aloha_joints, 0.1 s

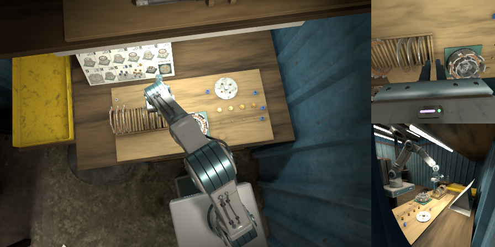R joints -17 31 1 102 -1 47 25, 546 155 147, 0 -1 -100, -10 -100 1, 12. Torso joints 565. Base. Camera 284 122 1128, 18 -5 -98, -23 -97 0
[-0.293, 0.540, 0.024, 1.780, -0.024, 0.822, 0.428, 0.11, 0.565, 0.000, 0.000, 0.000]

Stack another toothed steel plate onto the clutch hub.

[-0.310, 0.549, 0.024, 1.766, -0.026, 0.828, 0.447, 0.11, 0.565, 0.000, 0.000, 0.000]
